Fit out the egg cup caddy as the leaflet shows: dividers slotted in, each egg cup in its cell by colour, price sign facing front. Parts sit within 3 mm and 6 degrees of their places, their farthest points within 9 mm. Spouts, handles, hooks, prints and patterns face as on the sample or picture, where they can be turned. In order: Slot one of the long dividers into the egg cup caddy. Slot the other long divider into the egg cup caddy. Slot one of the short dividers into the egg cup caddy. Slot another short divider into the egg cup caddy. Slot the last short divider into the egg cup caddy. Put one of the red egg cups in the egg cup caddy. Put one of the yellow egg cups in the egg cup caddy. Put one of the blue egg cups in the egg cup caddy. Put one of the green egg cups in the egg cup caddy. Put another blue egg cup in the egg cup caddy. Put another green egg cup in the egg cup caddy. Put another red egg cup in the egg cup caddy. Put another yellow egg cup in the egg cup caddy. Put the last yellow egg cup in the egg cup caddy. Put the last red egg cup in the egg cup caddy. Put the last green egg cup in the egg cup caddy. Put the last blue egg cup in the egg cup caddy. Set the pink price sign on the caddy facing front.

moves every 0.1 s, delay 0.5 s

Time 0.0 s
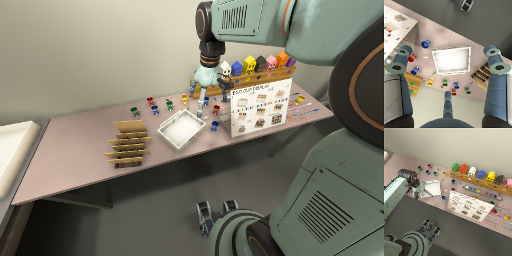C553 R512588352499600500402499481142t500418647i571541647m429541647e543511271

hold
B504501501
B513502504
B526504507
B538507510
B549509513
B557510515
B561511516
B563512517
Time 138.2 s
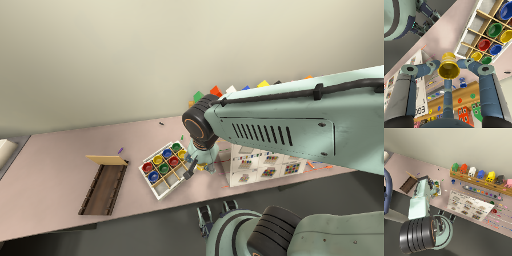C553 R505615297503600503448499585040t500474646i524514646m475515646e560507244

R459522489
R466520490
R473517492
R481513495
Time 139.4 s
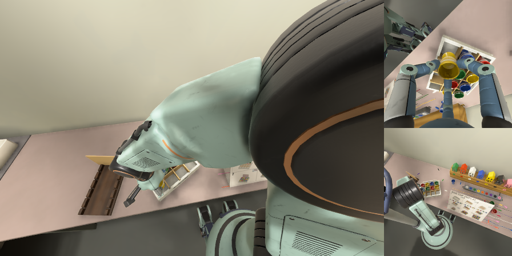C553 R463638284502600502448499585040t500474646i524513646m475514646e523514266

R499522499
R500528500
R500528500
R500524500
R500517500
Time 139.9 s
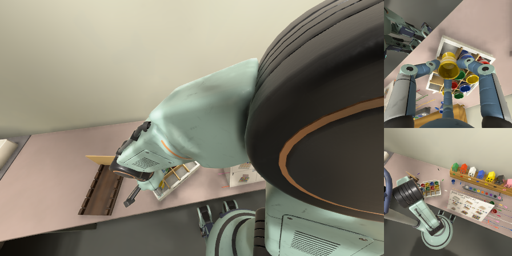C553 R463639284502600502448499585040t500474646i524513646m475514646e521515267

R500511500
R500506500
R500503499
hold
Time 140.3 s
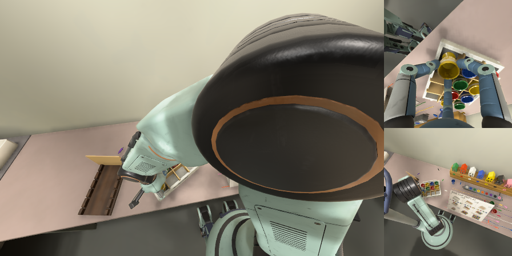C553 R463650284502600501447500585040t500474646i524513646m475514646e514519270

hold
R501502500t500511496i487492494m513491494
Rt500504499i495497499m505497499
Rt500499500i501500500m499501500
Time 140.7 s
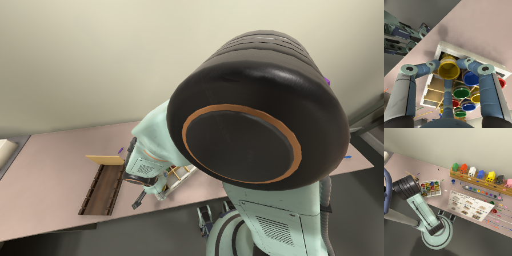C553 R463656284502600502447500585039t500474646i524513646m475514646e510521272

R500500500t500497500i503502500m497502500
R500496500t500495500i504502500m496503500
R501489500t500481500i515509500m485509500
R502477500i513508500m487507500
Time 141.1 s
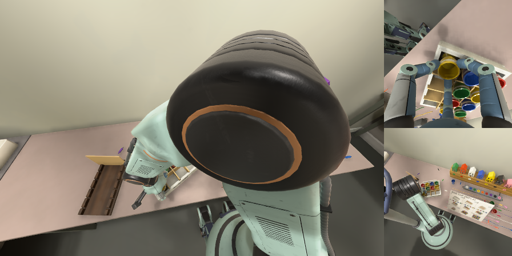C553 R463656284502600502447500585040t500474646i525513646m475514646e510521272

R505467502t500488500m491505500
R514460507i504503500
R523457512500499500500
R532459516500498500500
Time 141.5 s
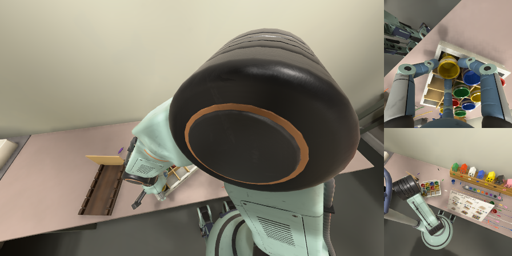C553 R463655284502600502447500585046t500470646i527515646m472516646e511521272

R537462518500497500500m499500501
R540465519500497499500
R541468520500496499500
R543470521500496499500
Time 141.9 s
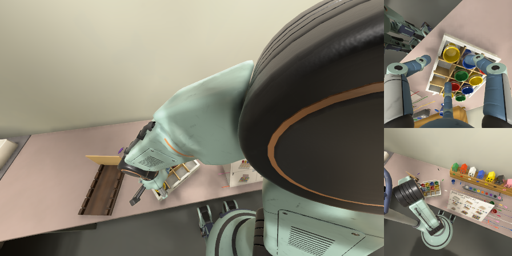C553 R467639286502600502447500585076t500454647i540522646m461523646e522515268

R544472520500496499500
R546474520500496499500
R547475521500496499500
R547477521500496499500
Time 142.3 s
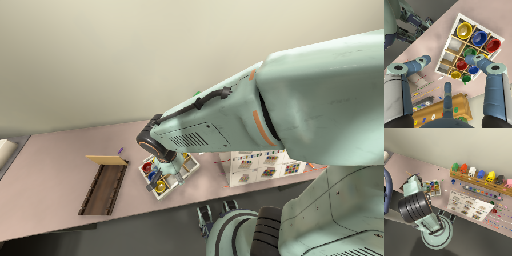C553 R480625293501600502444499583076t500454647i540523646m460523647e542509261

R548479520500496499500
R548480519500496498500
R550480520500496498500
R550482520500496499500
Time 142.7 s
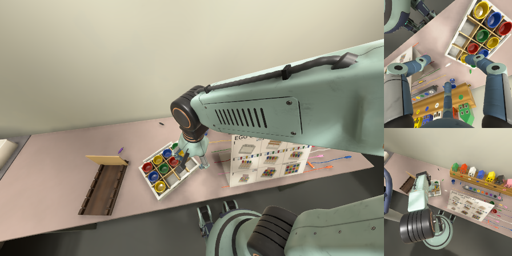C553 R502611303500600501438499578076t500454647i540523646m460523647e555507249

R551484520500496499500
R551486519500496499500
R553487518500496499500
R554489517500496499500
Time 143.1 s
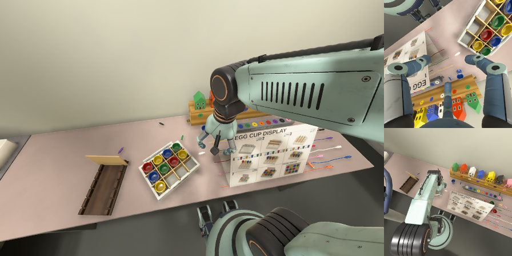C553 R523602312500600501433499574076t500454647i540523646m460523647e558507238

R554491516500496498500
R555493516500496498500
R556494515499497499500
R556497514499497499500
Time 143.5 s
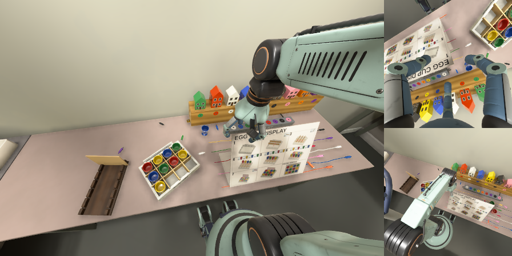C553 R545595320499600501429499570076t500454647i540523646m460523647e551507235

R557499513500496499500
R557501512500496499500
R556502511500496499500
R557504511500496499500
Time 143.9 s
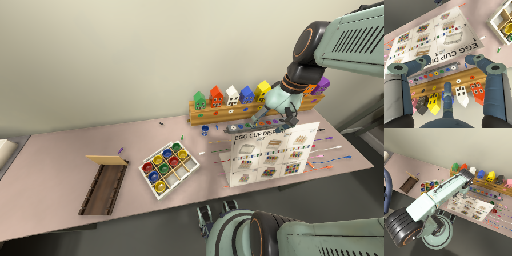C553 R568591326500600501425499566076t500454647i540523646m460523647e545506243

R558507510500496499500
R558509509500496499500
R557511508500497499500
R556513507500498499500
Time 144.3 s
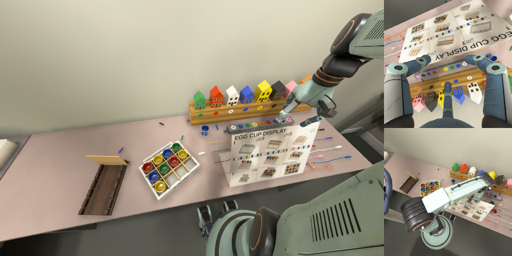C553 R592590332499600500421499561076t500454647i540523646m460523647e548507256

R556515507
R555517506500499499500
R554520506
R554523506
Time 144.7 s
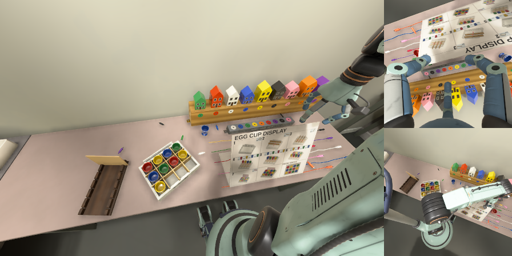C553 R616592336499600500417499556076t500454647i540523646m460523647e559511269

R552526505
R550531505
R546535506
R537542508
